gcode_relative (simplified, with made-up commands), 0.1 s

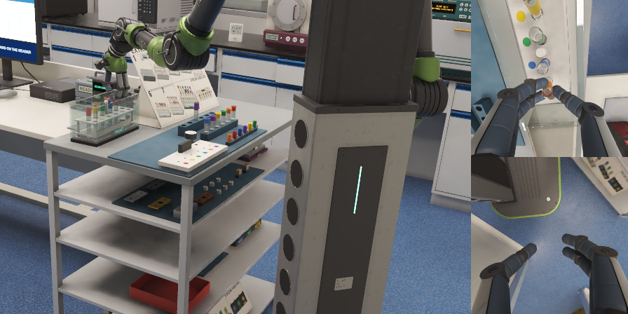R 151 -223 713, 0 0 -100, 100 0 0, 39, tips 0 -29 145, 12 28 147, -12 28 147. L 671 425 976, -4 0 -100, 82 57 -3, 5, tips 0 12 146, 12 -10 147, -12 -12 147. Base. Camera -1176 649 1435, 89 -32 -33, -31 -95 7

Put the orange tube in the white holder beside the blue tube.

T1 G91 G1 X0.0 Y0.0 Z0.0 A0.0 B0.0 C0.0 S39.6
T2 G91 G1 X0.0 Y0.0 Z0.0 A0.0 B0.0 C0.0 S0.0
